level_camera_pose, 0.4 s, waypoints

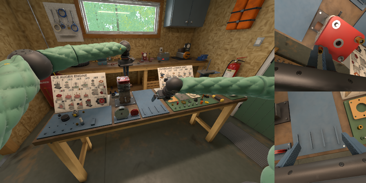R 168 392 560, -14 82 56, 97 0 25, 106. L -94 267 745, 0 100 0, -84 0 -54, 12. Base. Camera 518, 0 50 86, 100 0 0
R542598390486582556597500525106 L477567436500600500416500446012 B500500500

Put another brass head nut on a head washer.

L477567436500600500406500534006
